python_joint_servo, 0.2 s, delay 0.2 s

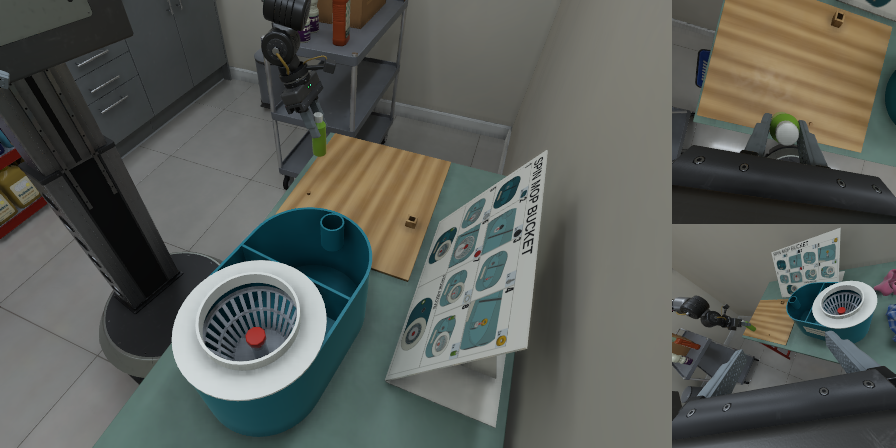R joints 74 65 -42 144 -63 0 -43, 442 -198 461, 47 69 -55, 66 -69 -30, 110. L joints 91 53 -120 121 -59 -36 -14, 479 365 155, 38 9 -92, 24 -97 0, 34. Torso joints 914. Base. Camera 991 -286 705, -39 55 -74, 82 58 0
right.servo_j([1.288, 1.137, -0.740, 2.508, -1.092, 0.006, -0.757])
right.gripper.move(0.110)
left.servo_j([1.585, 0.924, -2.089, 2.109, -1.026, -0.633, -0.242])
left.gripper.move(0.034)
torso.move(0.914)
base.move(0.000, 0.000, 0.000)

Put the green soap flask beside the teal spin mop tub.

left.servo_j([1.724, 0.778, -2.004, 2.074, -1.172, -0.446, -0.171])
left.gripper.move(0.024)
